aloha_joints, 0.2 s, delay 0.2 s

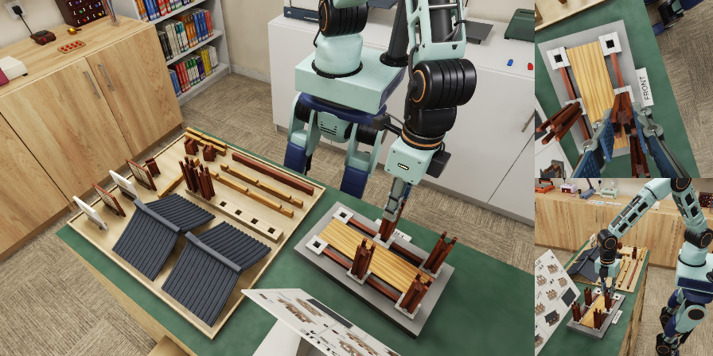R joints -45 32 -4 101 3 47 135, 401 328 154, 0 -1 -100, -99 10 0, 25. Torso joints 433. Base. Camera 877 382 691, -54 -43 -72, -58 81 -6
[-0.785, 0.551, -0.077, 1.770, 0.049, 0.827, 2.361, 0.18, 0.433, 0.000, 0.000, 0.000]

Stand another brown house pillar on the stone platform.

[-0.786, 0.564, -0.077, 1.772, 0.050, 0.812, 2.361, 0.10, 0.433, 0.000, 0.000, 0.000]
